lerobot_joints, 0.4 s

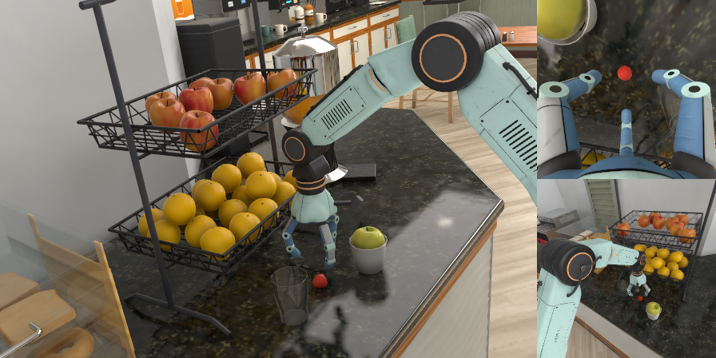R joints 1 29 93 0 53 -90, 528 -12 94, 0 -1 -100, 2 100 -1, 80, tips 0 -48 146, 42 24 147, -41 24 146. Torso joints 306. Camera -60 758 687, 62 -68 -39, -77 -63 -13
{"j1.pos": 1.1, "j2.pos": 29.0, "j3.pos": 92.8, "j4.pos": -0.4, "j5.pos": 52.5, "j6.pos": -89.7, "grip.pos": 56, "thumb_x.pos": 0.0, "thumb_y.pos": -47.5, "thumb_z.pos": 146.3, "index_x.pos": 42.0, "index_y.pos": 24.3, "index_z.pos": 146.6, "middle_x.pos": -41.3, "middle_y.pos": 23.8, "middle_z.pos": 146.1, "t1.pos": 305.7}

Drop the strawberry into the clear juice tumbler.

{"j1.pos": 1.2, "j2.pos": 30.0, "j3.pos": 93.3, "j4.pos": -0.2, "j5.pos": 50.9, "j6.pos": -89.8, "grip.pos": 51, "thumb_x.pos": 0.0, "thumb_y.pos": -41.5, "thumb_z.pos": 146.3, "index_x.pos": 37.0, "index_y.pos": 21.3, "index_z.pos": 146.6, "middle_x.pos": -36.3, "middle_y.pos": 20.8, "middle_z.pos": 146.1, "t1.pos": 305.8}
